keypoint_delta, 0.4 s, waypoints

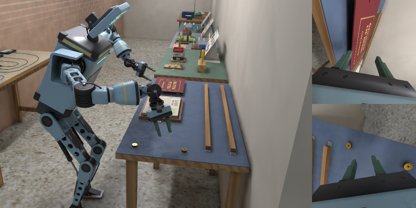R 66 689 1302, 30 94 -18, -90 21 -38, 44. L -6 697 2226, 85 31 -43, 33 -94 -4, 70. Base. Camera 778, 1 39 92, 100 -4 0

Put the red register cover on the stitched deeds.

R500500500 L520530484500490502507492501 B500500500
